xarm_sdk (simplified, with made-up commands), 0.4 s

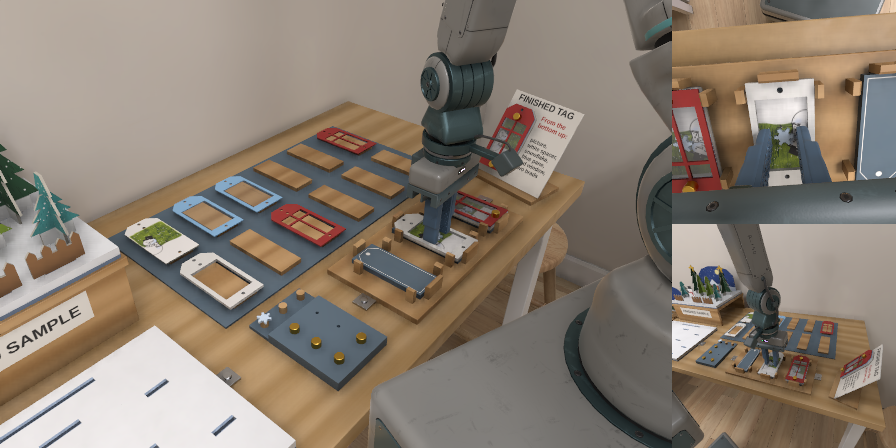R 429 -69 30, 0 0 -100, -35 94 0, 22. Base. Camera -57 378 496, 71 -40 -58, -49 -87 1
arm.set_servo_cartesian([429.1, -68.7, 30.3, -179.9, -0.2, -159.5])
arm.set_gripper_position(173)
base.move(0.0, 0.0, 0.0)

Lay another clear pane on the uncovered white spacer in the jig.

arm.set_servo_cartesian([460.1, -46.0, 56.8, -179.9, -0.2, -159.5])
base.move(-0.2, 0.0, 0.0)
